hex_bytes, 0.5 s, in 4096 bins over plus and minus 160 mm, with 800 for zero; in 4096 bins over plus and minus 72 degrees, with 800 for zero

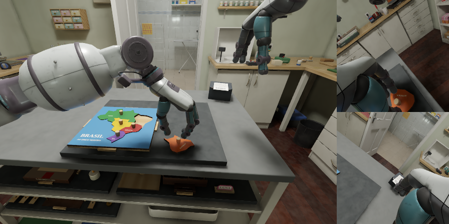R 237 95 466, 0 100 0, -4 0 100, 119, tips 21 -14 152, 30 130 154, 6 130 155. L 24 294 398, 0 100 1, -99 -1 14, 32, tips 22 -32 154, 30 -84 155, 5 -85 154. Camera 373, 0 49 87, 100 0 0

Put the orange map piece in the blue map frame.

7FF80080080080080000080080080080080080080080080080C7D38287FE8017FBBA2800800800800800800800800800
